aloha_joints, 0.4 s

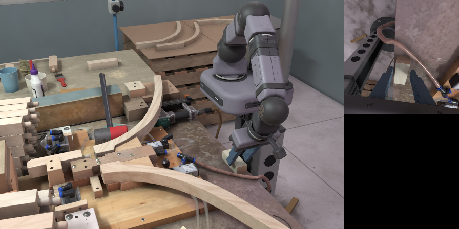R joints -73 48 82 -8 80 -13, 206 339 861, -1 -51 -86, 100 -1 -1, 45. Torso joints 772. Camera 728 1140 1530, -31 -82 -48, -93 36 0
[-1.270, 0.832, 1.424, -0.145, 1.400, -0.235, 0.35, 0.772]

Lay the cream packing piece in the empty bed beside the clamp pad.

[-1.269, 0.872, 1.427, -0.147, 1.356, -0.229, 0.35, 0.772]
